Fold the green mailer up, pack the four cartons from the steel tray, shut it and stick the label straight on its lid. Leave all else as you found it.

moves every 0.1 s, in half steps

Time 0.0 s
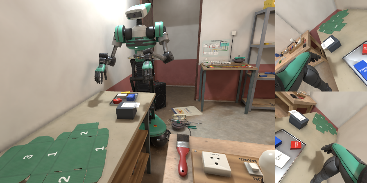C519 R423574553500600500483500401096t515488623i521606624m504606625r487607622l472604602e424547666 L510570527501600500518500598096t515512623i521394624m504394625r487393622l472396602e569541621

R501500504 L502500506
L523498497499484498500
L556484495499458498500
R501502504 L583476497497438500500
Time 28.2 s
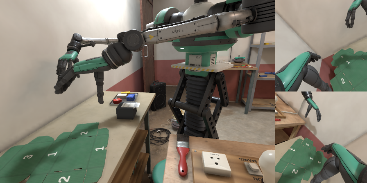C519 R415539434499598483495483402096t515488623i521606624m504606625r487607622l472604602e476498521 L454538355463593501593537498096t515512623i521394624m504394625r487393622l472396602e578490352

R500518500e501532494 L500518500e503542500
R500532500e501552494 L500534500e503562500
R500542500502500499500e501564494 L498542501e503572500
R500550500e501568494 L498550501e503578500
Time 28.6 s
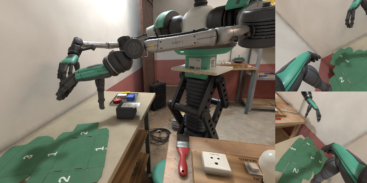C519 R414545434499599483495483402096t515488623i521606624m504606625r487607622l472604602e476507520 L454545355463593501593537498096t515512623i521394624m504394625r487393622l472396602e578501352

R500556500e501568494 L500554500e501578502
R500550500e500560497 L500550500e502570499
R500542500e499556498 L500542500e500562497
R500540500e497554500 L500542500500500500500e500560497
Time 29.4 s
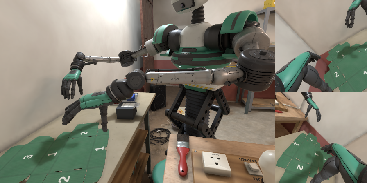C519 R414565434499599483495483402096t515488623i521606624m504606625r487607622l472604602e476531520 L454564355463593501593537499096t515512623i521394624m504394625r487393622l472396602e578528352

R501542502e496554501 L501542502e499558496
R501540502e496552501 L501540502e499556496
R500536500e496550501 L500538500e498554494
R502542499500500497500e494552499 L500540500e498558494
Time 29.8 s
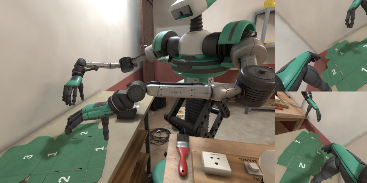C519 R414574434499599483495483402096t515488623i521606624m504606625r487607622l472604602e475541520 L454573355463593501593537499096t515512623i521394624m504394625r487393622l472396602e578540351

R500546500e494556499 L500546500502500499500e498564494
R500548500500500500500e496560501 L500548500e498566494
R500546500e497560502 L500546500500500500500e498566494
R500540500e496556501 L501542502e500564493
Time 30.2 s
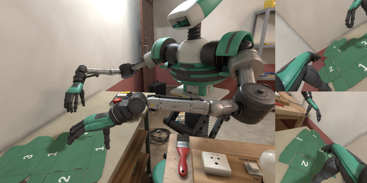C519 R414582434500599483495483402096t515488623i521606624m504606625r487607622l472604602e475553520 L454581355463593501593537499096t515512623i521394624m504394625r487393622l472396602e578553349

R500540500e496556501 L501540502e498566494
R500540500e496558501 L500538500e498566494
R502534499e496558501 L500532500e496566495
R503522500e494550499 L500522500e496558495
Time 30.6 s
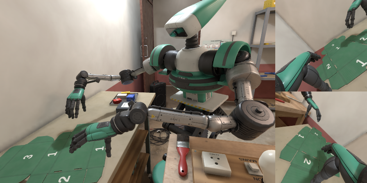C519 R414591434500599483495483402096t515488623i521606624m504606625r487607622l472604602e474565520 L454590355463593501593537499096t515512623i521394624m504394625r487393622l472396602e577566348

Re497534500 L500510500498500501500e497540500
R501500502498500501500 L501500502e500520503
hold
hold
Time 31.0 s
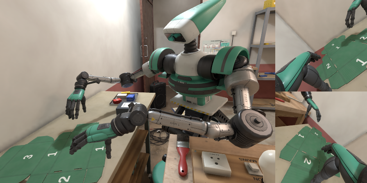C519 R414591434499598482495482402096t515488623i521606624m504606625r487607622l472604602e473569521 L454591355463593500593537499096t515512623i521394624m504394625r487393622l472396602e577571348

hold
hold
L500502500
Le504482489
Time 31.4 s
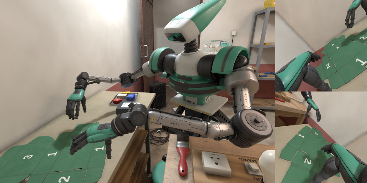C519 R415592434499598482495482402096t515488623i521606624m504606625r487607622l472604602e473569520 L454591355463593500593537499096t515512623i521394624m504394625r487393622l472396602e577571348

Le506460478
Le507446472
Le503444475
Le501444479
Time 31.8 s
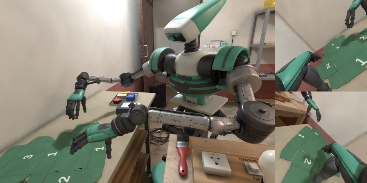C519 R415592434499598482495482402096t515488623i521606624m504606625r487607622l472604602e473569520 L454591355463593500593537498096t515512623i521394624m504394625r487393622l472396602e578562344

Le501444482
Le499444486
L502502499e499446488
Le497454492
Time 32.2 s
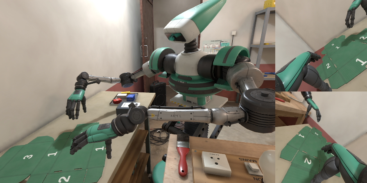C519 R415592434499598482495482402096t515488623i521606624m504606625r487607622l472604602e473569520 L454591355462593500593538498096t515512623i521394624m504394625r487393622l472396602e578551341

hold
R500500500
hold
hold
hold
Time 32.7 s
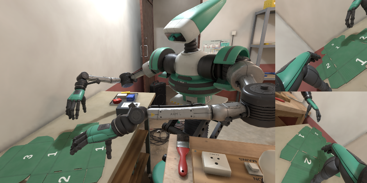C519 R415592434499598482495482402096t515488623i521606624m504606625r487607622l472604602e473569520 L454591355463593501593537499096t515512623i521394624m504394625r487393622l472396602e577548340

R475524484 L475520481
R449548466 L450542465
R434562453 L435558454
R432562454 L432556454
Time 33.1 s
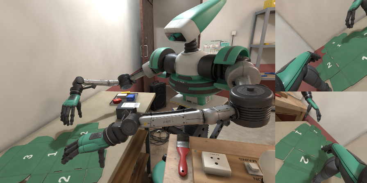C519 R407599428500598482495482402096t515488623i521606624m504606625r487607622l472604602e471570510 L446598350463593501593537498096t515512623i521394624m504394625r487393622l472396602e570550344

R434558457 L436552456
R440554461 L441546459
R461546472 L461546472
R483540485 L481542489
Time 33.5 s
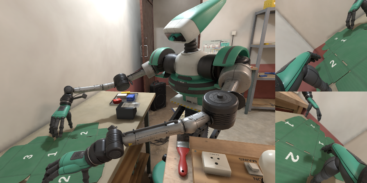C519 R395610420500598482495482402096t515488623i521606624m504606625r487607622l472604602e467565490 L435608342463593501593537498096t515512623i521394624m504394625r487393622l472396602e556557355

R498526497 L497528500
R500510500
hold
hold
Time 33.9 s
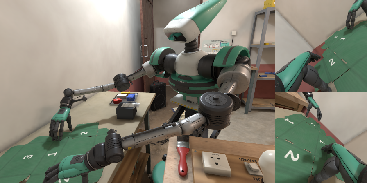C519 R395613420499598482495482402096t514488623i521606624m504606625r487607622l472604602e468565489 L435610342463593501593537498096t514511623i521394624m504394625r487393622l472396602e555559356

R497510500
R498512501t501500500 Lt501501500
hold
hold
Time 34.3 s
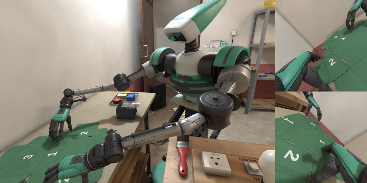C519 R395613420499599483495483402096t515487623i521606624m504606625r487607622l472604602e468565488 L435610342463593501593537498096t515511623i521394624m504394625r487393622l472396602e555559356

R498512501
Lt502502500
hold
R504510499t501502501 L492508503
R515506493 L481504512
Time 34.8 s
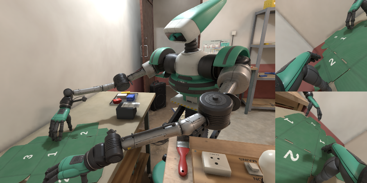C519 R395613420499599484495483402096t515487623i521606624m504606625r487607622l472604602e468565488 L435610342463593501593537498096t515511623i521394624m504394625r487393622l472396602e554559357

R519504495497498500500 L489502529500504500500t502502500
R515502506497496500500 L519502548499510498500e527486472
R509502518499496498500t504503501 L551504560498514494500t502499501
R510504523499494498500t504502501 L565508566498516491500
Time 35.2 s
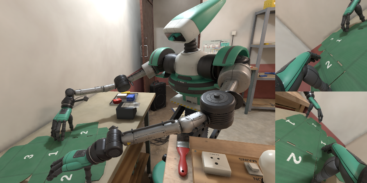C519 R398613421499599484497484401096t514489623i521606624m504606625r487607622l472604602e468568492 L437610350466594501594534493096t515513623i521394624m504394625r487393622l472396602e558556353

R510504523500494500500 L565508571498518491500
R509504521500494500500t503500500 L562508571498518491500t502500500
R510504520499496498500 L563508573500518490500
R512506519499494498500t503498500 L563508573500516490500e533486477
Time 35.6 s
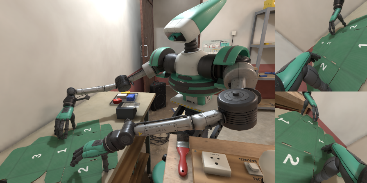C519 R400613424500599484501484401096t515490624i521606624m504606625r487607622l472604602e469569496 L450611363472596504594528481096t514512623i521394624m504394625r487393622l472396602e567553346

R512506519t503498500 L562508574500518490500e528486481
R511506517500494500500t502498500 L560508575500518490500e523490485
R512506516502494499500 L560508575500518490500e521494489
R515504516500494497500t502498499 L557508575498516491500e518496491
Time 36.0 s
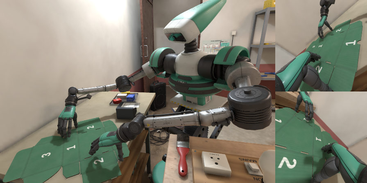C519 R402613427500599485505485401096t516488623i521606624m504606625r487607622l472604602e469570499 L461612376478597505593523471096t516513623i521394624m504394625r487393622l472396602e572551343

R517504515499494498500 L557508575498516491500e514496495
R517504515499494498500t501499500 L557508577500518490500t501499501
R507500512500496500500 L551498560500514493500
R492498509 L540492530
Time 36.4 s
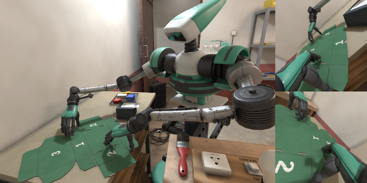C519 R405614430501599485509485402096t515487623i521606624m504606625r487607622l472604602e470571502 L473614393485599507590516459096t517513623i521394624m504394625r487393622l472396602e575550342

R484470505t501500500 L526464505t499499500
R486428501 L513426497t498500500
R491416502t499500500 L506418498
R497448502t499500500 L504450499
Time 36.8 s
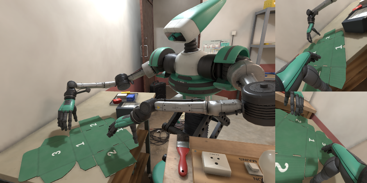C519 R402605430501599485509485402096t517487623i521606624m504606625r487607622l472604602e468566501 L477604393485599506590516459096t515512623i521394624m504394625r487393622l472396602e579546340

Rt499500500 L503488500500502497500
hold
hold
hold
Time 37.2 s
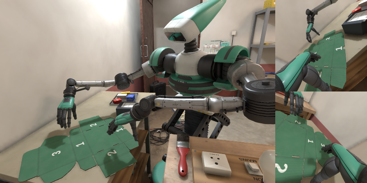C519 R402601431501599485509485402096t515487623i521606624m504606625r487607622l472604602e468566501 L477601393486599507589515458096t515512623i521394624m504394625r487393622l472396602e579545339

Li499500500m500507500r500502500
Li497500500m500533494r500520501l501508504
Li495500500m501555473r501552487l503537506
Li495500500m502551457r502562457l507561486
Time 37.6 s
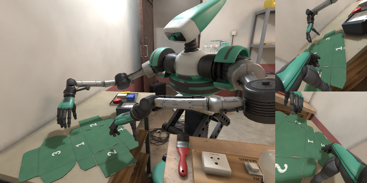C519 R402601431501599485509485402096t515487623i521606624m504606625r487607622l472604602e468566501 L477601393486599507589515458079t515512623i517395624m505440609r488432616l474421609e579545339

Lm502528461r502542447l506553460
Lr502514461l505527456
Lm500503492r501501487l501504474
Lm500500494r500500498l500500491
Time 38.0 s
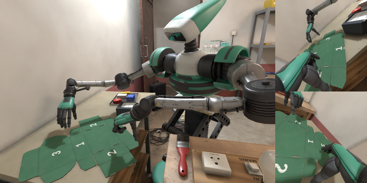C519 R402601431501599485509485402096t515487623i521606624m504606625r487607622l472604602e468566501 L477601393486599507589515458071t515512623i515395624m506457579r490460569l479462565e579545339

Lr500500498
Ll500500498
Lr500500498l500500498
Lr500500498
Ri499500500m500495500r500499500 Ll500500498
Ri498500500m500471496r500482501l500495503
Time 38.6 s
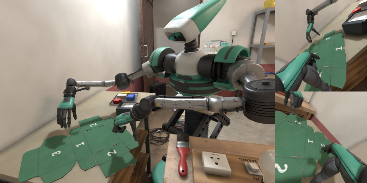C519 R402601431501599485509485402096t515487623i521606624m504605625r487606622l472604602e468566501 L477601393486599507589515458072t515512623i515395624m506456574r490460566l479461561e579545339

Ri496500500m501447477r501452490l503467506
Ri495500499m502447460r502438461l507440489
Rm502469456r502456449l507443460 L500498500
Rm501489471l502471455
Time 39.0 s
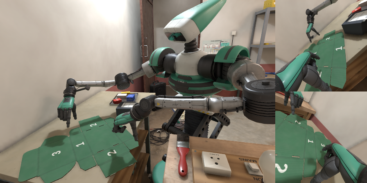C519 R402601431501599485509485402074t515487623i516605624m505548595r489547598l477555601e468566501 L477601393486599507589515458072t515512623i515395624m506456574r490460566l478461560e579545339

Rr501498481l501495470
Rl501501489
Rm500500499r500500495l501500496
Rr500500498
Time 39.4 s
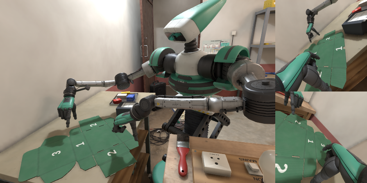C519 R402601431501599485509485402072t515487623i515606623m506543574r490540567l479539560e468566501 L477601393486599507589515458072t515512623i515395624m506456574r490460566l478461560e579545339

Rl500500499
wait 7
R500502503t500505501i500488502 L483502488498502501500t500496501i500511502e487494503
R499504506503498500500t500511502i500482499 L465504474t500490501i500516500e478494507
R498506507t500512501i500483494 L454506467497504500500t500489501i500516496
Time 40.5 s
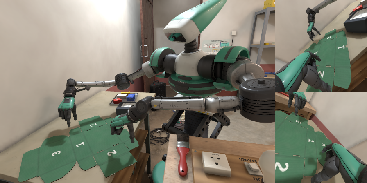C519 R402602431501599486510486401057t516495625i515590624m506543574r490540567l479539560e468566501 L473601390486599506589515457058t515505624i515408625m506456574r490460566l478461560e576544340

R498504504503496500500t500511499i500486486 L453504465497504500500t500489500i500512490
R499508506t500510494i501490485 L456506466497506500500t500490495i501511484
R499506506503496500500t499511488i500496493 L456506466497504500500t500488488i500504492
R499504506t500512484i500498496 L457506467497504500500t501488484i501503493
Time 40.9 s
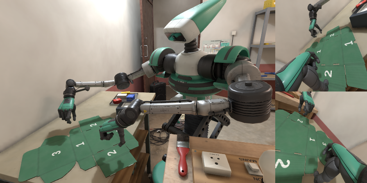C519 R401603432501599488512488402036t515510616i516579609m506543574r490540567l479539560e467565500 L464603383487599505588513454037t516490617i516420611m506456574r490460566l478461560e570546343

R498504504503498500500t501510495i501496498r500500499l500500499 L456506466496504501500t501490492i500503497
R498506507503498500500t501511503i502488495m500500497r500500497l500500498 L456506466496506501500t500489502i502513494m500500498r500499498l501499498
R498506507503496500500t500499499i500501500m501500500r500500499l501500500 L456506466496504501500t500500499i500500499m500501500r500499500l500499500
R499506506503496500500t500498494i499504501m500500501r500500501l500500501 L456506466497504500500t499497495i500502499l500500499e461506525
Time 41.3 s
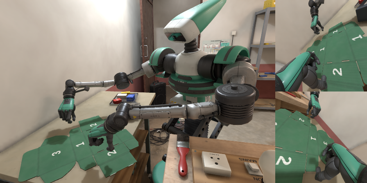C519 R401605434501599489514489402025t516518613i517574607m506543573r490540565l479539559e467565499 L455604376487599503586512450025t516481612i517426607m506457574r490459565l479461559e564549347

R498506504503498500500l500500501 L456506466497504500500t500503493i499494501m500500501r500500501l500500501
R499506506503498500500t500499496 L456506466496504501500
R498504507503498500500 L456504466496504501500t500503499
R498504507503498500500 L456504466496504501500
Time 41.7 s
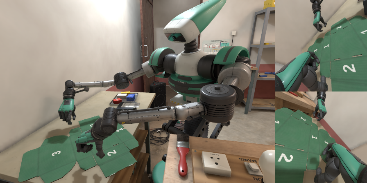C519 R400606435501600491515491402029t516516607i516577608m506543575r490540566l479539560e467564499 L446606368488599501584511447029t516483607i516423607m506456574r490459566l479461560e555551354

R498504504503498500500 L458506469497504500500
R500504503503498500500 L474504479497504500500
hold
hold
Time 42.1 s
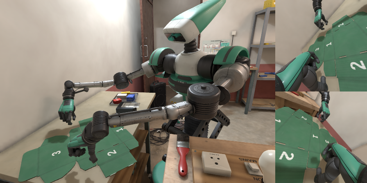C519 R400607435501600493516493402029t516516607i516577608m506543575r490540566l479539560e467564498 L442607365489599501583510445029t516484607i516423607m506456574r490459566l479461560e548552361

hold
R500498500
hold
hold
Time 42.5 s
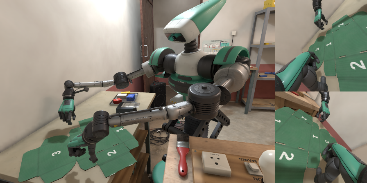C519 R400606435501600493516493402029t516516607i516577608m506543575r490540566l479539560e466564498 L442606365488599500583510445029t516484607i516423607m506456574r490459566l479461560e548551361

R500538500 L500538500500498500500
R502574499 L502572499
R502580499502500499500 L500580500
R499550498 L497550500
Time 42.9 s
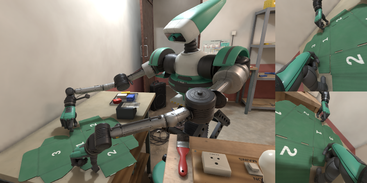C519 R400619435502600493516493402029t516516607i516577608m506543575r490540566l479539560e467566495 L442618365489599500584510446029t516484607i516423607m506456574r490459566l479461560e547557364

R502522499 L498522501
R503512500t499500500
hold
Lt502501500
hold
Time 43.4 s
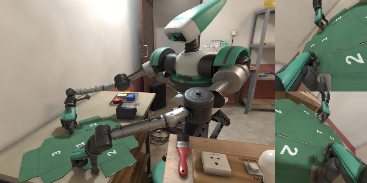C519 R400619435501600493516493402029t515517607i516577607m506543575r490540566l479539560e468566494 L442619365488599500584510446028t515483607i516423607m506456574r490459566l479461560e546557366

R502510496t501499500 L498510504
R504508489i500501500 L493506510t503502500
R509506483 L489506516t503502501
R510506480 L487506520
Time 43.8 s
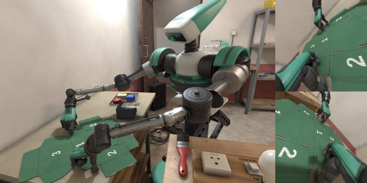C519 R401619433501600493516493402029t515516607i516578607m506543575r490540566l479539560e468567494 L441619366489599500584509446029t516484607i516423607m506456574r490459566l479461560e545557367

R509502486t502499500 L491502517
R507494490t502499500 L494496515501500502500
R506488491t503501500 L493488513e502490493
R504480489 L494480512t504497499e502486493
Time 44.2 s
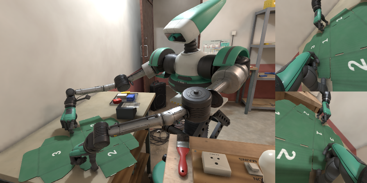C519 R402618432501600494517494402033t515513608i516578607m506543575r490540566l479539560e468568495 L440618367489599499584509446033t515488609i516423607m506456574r490459566l479461560e545557366

R507472487t503503499 L494472515
R511466484t503504498 L493466520t504495497
R514462479t503505497e497494510 L489460529t504494497
R518454468t504506497 L482454536t504494496
